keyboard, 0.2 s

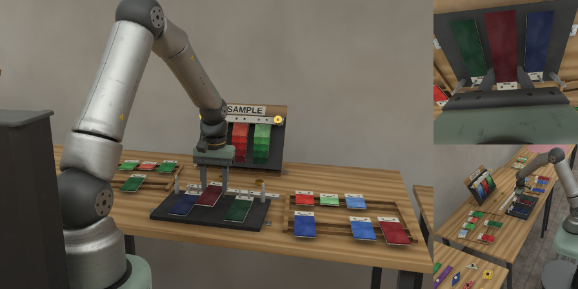R -11 469 1171, 0 100 0, -96 0 27, 50. Base. Camera 533, 0 28 96, 100 1 0

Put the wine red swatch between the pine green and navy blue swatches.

> d1 f11 x4
